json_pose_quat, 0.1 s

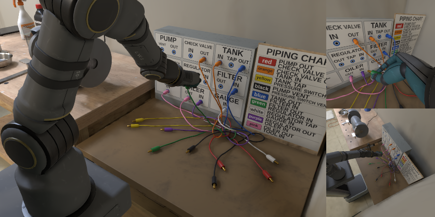R 536 -23 187, 54 42 -73, 62 -78 1, 1, tips 18 30 104, 13 50 105, 6 38 52. Base. Camera -118 -407 550, 69 51 -51, 59 -81 -1
{"arm": {"position": [0.536, -0.023, 0.187], "rotation": [0.118, -0.878, -0.307, -0.349], "gripper": 0.001, "thumb": [0.018, 0.030, 0.104], "index": [0.013, 0.050, 0.105], "middle": [0.006, 0.038, 0.052]}, "base": [0.000, 0.000, 0.000]}

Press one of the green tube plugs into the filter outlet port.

{"arm": {"position": [0.555, -0.018, 0.174], "rotation": [0.053, -0.920, -0.142, -0.361], "gripper": 0.000, "thumb": [0.018, 0.051, 0.095], "index": [0.017, 0.030, 0.096]}}
